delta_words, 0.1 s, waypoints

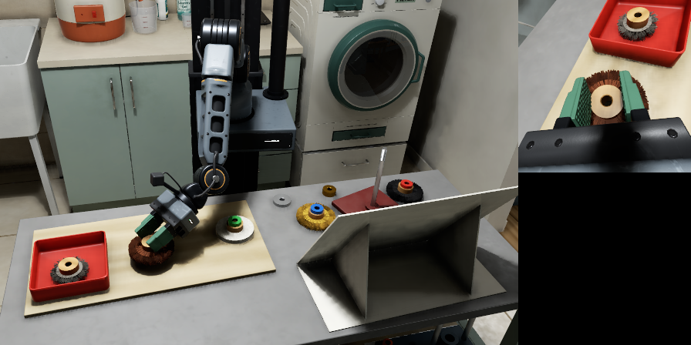R -209 741 815, -67 43 -61, -67 -1 74, 36. Camera 814, 2 57 82, 100 -4 0

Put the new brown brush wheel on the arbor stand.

R right 77 up 48 away 28 ccw 8 close 35
